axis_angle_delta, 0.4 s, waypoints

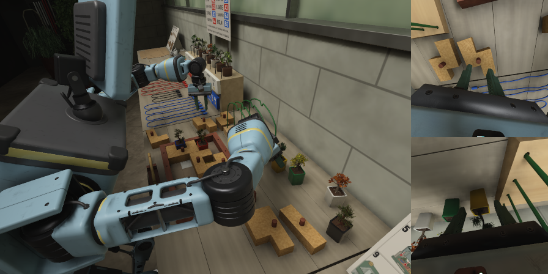R 692 -60 64, 53 5 -85, -8 100 0, 64. L 541 372 120, 1 -1 -100, -91 42 -1, 34. Base. Camera 293 -581 601, 21 80 -56, 95 -31 -8

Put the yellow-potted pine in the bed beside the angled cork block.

right position: 0.6 0.0 -1.0; rotation: 0.05 -0.30 0.95 0.4
left position: 0.0 0.1 0.0
base: 0.0 0.0 0.0
